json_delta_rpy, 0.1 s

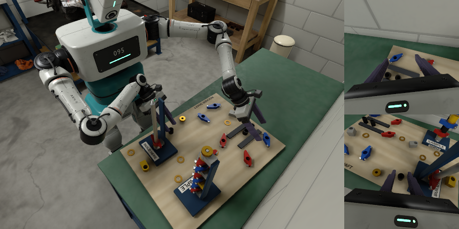R 385 70 61, 65 17 -74, 26 -97 1, 42. L 691 338 111, 63 26 -73, 38 -92 0, 96. Base. Camera 832 -311 835, -49 43 -76, 66 76 1

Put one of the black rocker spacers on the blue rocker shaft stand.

{"left": {"position": {"x": 9.3, "y": 12.1, "z": -10.8}, "rotation": {"roll": -0.3, "pitch": -0.1, "yaw": 4.1}}}
